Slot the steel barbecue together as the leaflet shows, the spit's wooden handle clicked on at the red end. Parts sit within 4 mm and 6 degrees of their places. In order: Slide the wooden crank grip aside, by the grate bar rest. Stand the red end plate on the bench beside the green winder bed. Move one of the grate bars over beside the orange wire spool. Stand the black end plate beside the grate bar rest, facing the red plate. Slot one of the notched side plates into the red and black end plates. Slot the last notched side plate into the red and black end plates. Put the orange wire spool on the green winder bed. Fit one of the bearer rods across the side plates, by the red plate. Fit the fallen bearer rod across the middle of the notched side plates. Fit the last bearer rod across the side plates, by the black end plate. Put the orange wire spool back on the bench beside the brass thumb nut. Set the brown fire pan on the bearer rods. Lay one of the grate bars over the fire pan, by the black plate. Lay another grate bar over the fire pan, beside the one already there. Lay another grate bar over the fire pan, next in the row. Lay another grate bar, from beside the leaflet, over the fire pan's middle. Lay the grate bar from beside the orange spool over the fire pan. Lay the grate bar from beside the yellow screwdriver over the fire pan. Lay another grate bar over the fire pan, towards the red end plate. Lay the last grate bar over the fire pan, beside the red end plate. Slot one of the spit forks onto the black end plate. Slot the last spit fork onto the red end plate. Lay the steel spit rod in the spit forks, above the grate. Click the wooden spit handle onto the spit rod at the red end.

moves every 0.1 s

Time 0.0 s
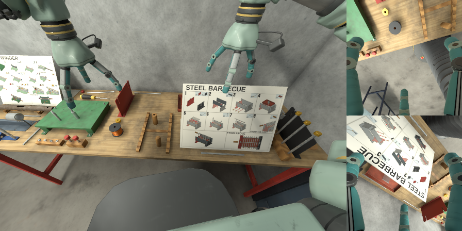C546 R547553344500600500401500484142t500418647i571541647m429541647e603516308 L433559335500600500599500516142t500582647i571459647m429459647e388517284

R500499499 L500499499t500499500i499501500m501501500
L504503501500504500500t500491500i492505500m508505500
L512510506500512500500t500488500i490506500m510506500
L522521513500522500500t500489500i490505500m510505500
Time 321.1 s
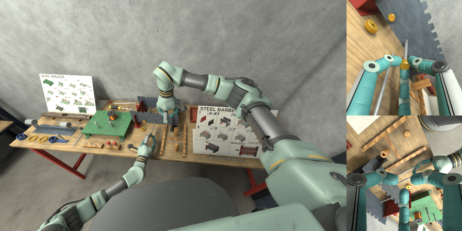C546 R494615353500600501408501460025t500480633i518510633m482510633e560564332 L465663360515507599501400507011t500515646i512494645m489494646e411634252

L505498538e517493535
L504498533e515493531
L504499525
L502498514
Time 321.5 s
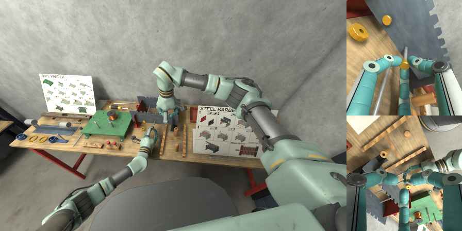C546 R494615353500600501408500460025t500480633i518510633m482510633e560564332 L466662372516507599501400507011t500515646i512494645m489494646e416632262

hold
hold
L501498499
hold
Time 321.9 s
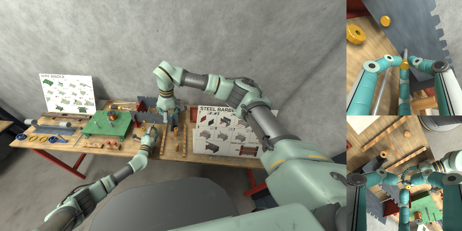C546 R494615353500600501408500460025t500480633i518510633m482510633e560563332 L466662374515507599501400507011t500515646i512494645m489494646e417632264

hold
L501498503i474519479m527518478
L501498507
L502498512
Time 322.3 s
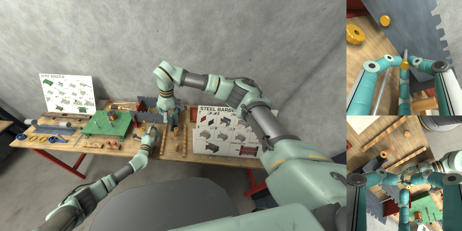C546 R494615353500600501408500461025t500480633i518510633m482510633e560563332 L467662375515507599501400507011t500515646i512494645m489495646e418632265

L502498514
L502498515
L502498514
L502497511
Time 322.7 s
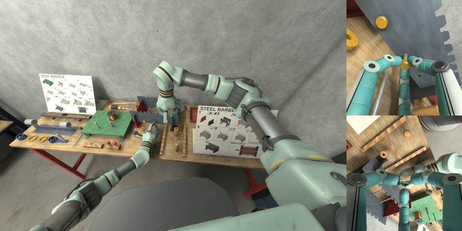C546 R494615353500600501408500460025t500480633i518510633m482510633e560563332 L467662381515507599501400507011t500515646i512494645m489495646e421630269

L501498508
L501498506
L501498506
hold
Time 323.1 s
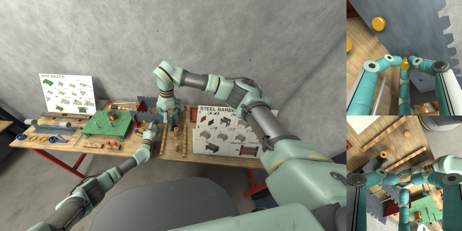C546 R494615353500600501408500460025t500480633i518510633m482510633e560563332 L468662384516507599501400507011t500515646i512494645m489495646e423629271

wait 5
Lt500473482
hold
hold
Lt500485492i486510491m515510491
Lt500501500i499500500m501500500
Lt500501500i501499500m499499500
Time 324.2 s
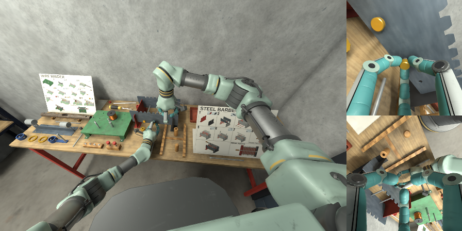C546 R494615353500600501408500460025t500480633i518510633m482510633e560563332 L468662384515507599501400507013t500516646i513494646m489494646e423629272

Lt500502500i502499500m498499500
Lt500503499i503499499m497499499
Lt500508500i507496500m491495500
Li507496501m491495500
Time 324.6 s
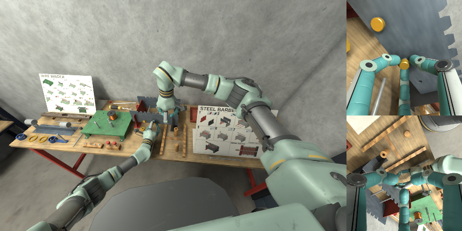C546 R494615353500600501408500460025t500480633i518510633m482510633e560563332 L468662384515507599501400507021t500521646i516492645m485492646e423629272

L500498498t500504501m494496500
Lm497498500
Li501499500
L499498495
